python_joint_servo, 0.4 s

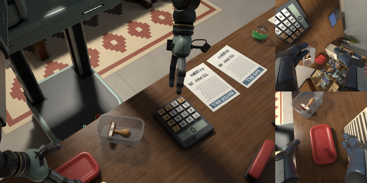R joints 23 86 212 34 -97 -14, 649 -275 104, 5 57 -82, 99 -13 -3, 115, tips 0 -67 146, 12 65 147, -12 65 147. L joints 5 98 124 31 -72 131, 702 103 233, 44 -45 -77, 60 -50 63, 70, tips 0 44 146, 12 -43 146, -12 -43 147. Torso joints 603. Camera 1029 -300 859, -48 38 -79, 62 78 -1
right.servo_j([0.398, 1.498, 0.212, 0.587, -1.686, -0.246])
right.gripper.move(0.115)
right.move_thumb(0.000, -0.067, 0.146)
right.move_index(0.012, 0.065, 0.147)
right.move_middle(-0.012, 0.065, 0.147)
left.servo_j([0.081, 1.703, 0.124, 0.536, -1.262, 2.293])
left.gripper.move(0.070)
left.move_thumb(0.000, 0.044, 0.146)
left.move_index(0.012, -0.043, 0.146)
left.move_middle(-0.012, -0.043, 0.147)
torso.move(0.603)

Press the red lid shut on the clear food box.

right.servo_j([0.417, 1.480, 0.232, 0.582, -1.726, -0.396])
right.gripper.move(0.116)
right.move_index(0.012, 0.066, 0.147)
right.move_middle(-0.012, 0.066, 0.147)
left.move_index(0.012, -0.043, 0.147)
